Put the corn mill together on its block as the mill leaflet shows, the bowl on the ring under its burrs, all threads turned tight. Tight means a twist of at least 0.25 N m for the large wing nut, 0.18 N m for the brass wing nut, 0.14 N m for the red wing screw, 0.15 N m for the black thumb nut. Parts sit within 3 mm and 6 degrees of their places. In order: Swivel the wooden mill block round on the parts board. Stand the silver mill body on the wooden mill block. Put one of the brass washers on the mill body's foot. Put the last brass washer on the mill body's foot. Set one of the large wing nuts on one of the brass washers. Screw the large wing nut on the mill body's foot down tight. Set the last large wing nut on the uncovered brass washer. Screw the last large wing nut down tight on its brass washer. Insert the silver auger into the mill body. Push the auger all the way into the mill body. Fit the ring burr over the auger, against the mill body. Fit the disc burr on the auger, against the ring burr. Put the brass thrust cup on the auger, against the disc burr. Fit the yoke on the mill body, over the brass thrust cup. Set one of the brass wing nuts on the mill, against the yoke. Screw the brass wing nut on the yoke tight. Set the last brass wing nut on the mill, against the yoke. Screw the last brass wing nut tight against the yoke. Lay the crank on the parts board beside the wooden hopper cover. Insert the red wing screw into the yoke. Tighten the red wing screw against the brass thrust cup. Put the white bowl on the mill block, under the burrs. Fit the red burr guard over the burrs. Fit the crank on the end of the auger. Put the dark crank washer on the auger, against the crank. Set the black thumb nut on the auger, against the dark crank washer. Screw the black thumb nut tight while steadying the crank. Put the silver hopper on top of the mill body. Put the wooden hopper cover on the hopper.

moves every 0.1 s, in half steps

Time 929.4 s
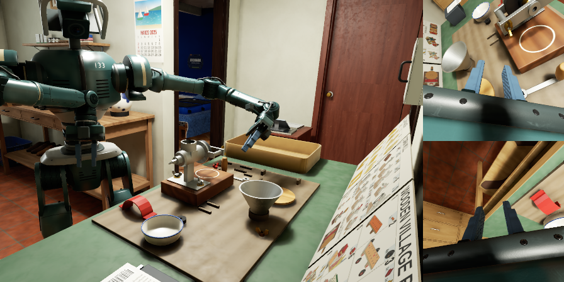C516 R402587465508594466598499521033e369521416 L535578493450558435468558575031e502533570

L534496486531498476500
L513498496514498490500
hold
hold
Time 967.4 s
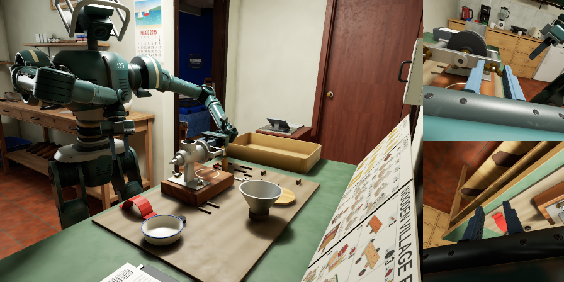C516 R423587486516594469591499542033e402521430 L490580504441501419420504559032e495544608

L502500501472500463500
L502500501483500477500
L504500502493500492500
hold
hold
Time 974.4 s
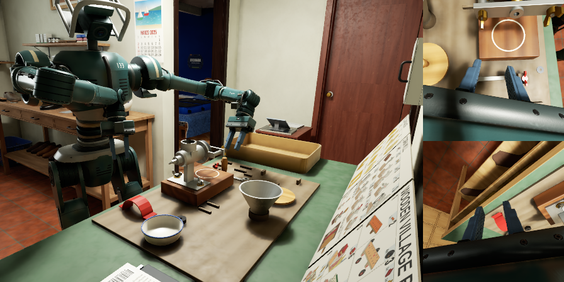C516 R423587486516594469591499542033e402521430 L522584507465582454435514575042e503537597

L551530484556476475500e527496422
L551534484552474473500
L549542485552474471500
L545546487546476472500
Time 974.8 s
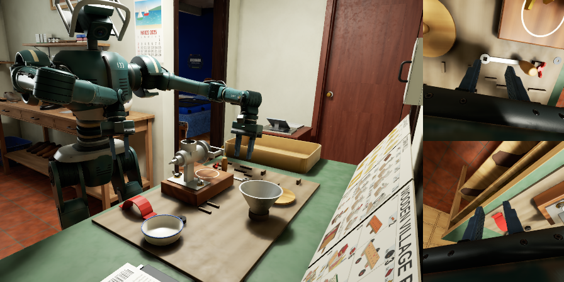C516 R423587486516594469591499542033e402521430 L533592503491599489422500563042e508537580

L532556490533482479500
L518560496520490488500
L506542501
L502518501
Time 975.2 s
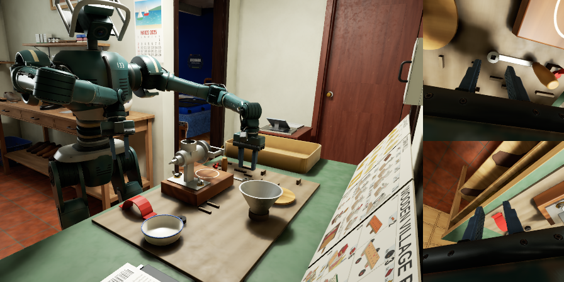C516 R423587486516594469591499542033e402521430 L537601502499600501418499558042e508540570

hold
hold
hold
hold
L500518500501498498500
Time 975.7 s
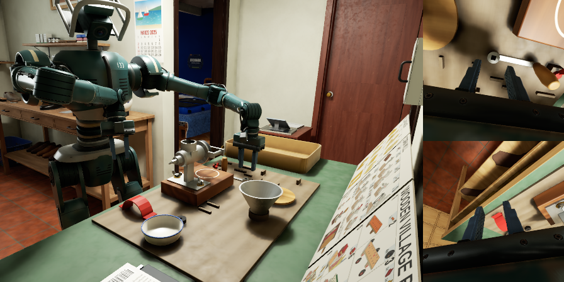C516 R423587486516594469591499542033e402521430 L537601502499600501419499558042e508540570

L498538499
L498544499
L498536499
L500530500
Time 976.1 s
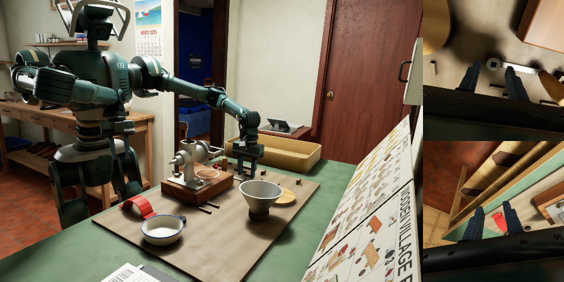C516 R423587486516594469591499542033e402521430 L537610502500600501418499557042e507543569

L500526500
L500516500
hold
L500500500
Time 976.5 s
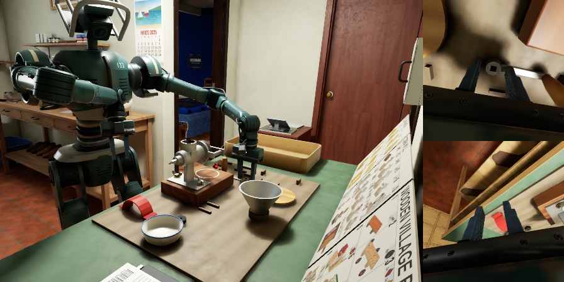C516 R423587486516594469591499542033e402521430 L537612502500600501418499557042e507544568

L500500500500500500460
L500500500500500500460
L500500500500500500462
hold
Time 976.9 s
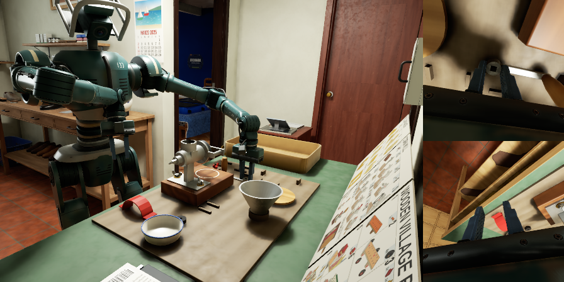C516 R423587486516594469591499542033e402521430 L537612502500600501418499557025e507544568

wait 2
L500498500
L500488500
L500476500
L500468500
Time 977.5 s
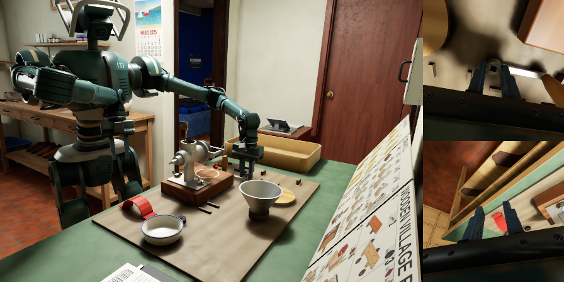C516 R423587486516594469591499542033e402521430 L537609502500600501418500557025e507543569

L500468500
L500480500
hold
hold
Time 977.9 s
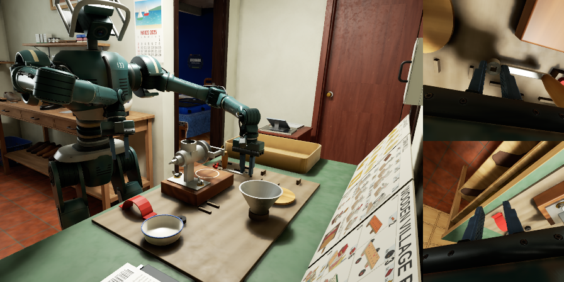C516 R423587486516594469591499542033e402521430 L537606502500600501418500557025e508542569

L498448495501486503500
L498398487501474503500
L498372483499466502500
L496376482502464501500
